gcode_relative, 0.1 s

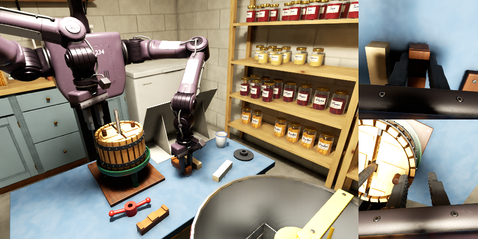R 369 -89 295, 1 0 -100, 46 -89 0, 30. L 462 204 35, 0 0 -100, 4 -100 0, 27. Base. Camera 1048 -224 584, -75 52 -41, 59 81 -5

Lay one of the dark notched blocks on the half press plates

T1 G91 G1 X23.6 Y-6.2 Z-8.5 A0.1 B-0.1 C-9.0 S30.0
T2 G91 G1 X1.1 Y-2.5 Z22.0 A0.4 B0.1 C4.5 S0.0
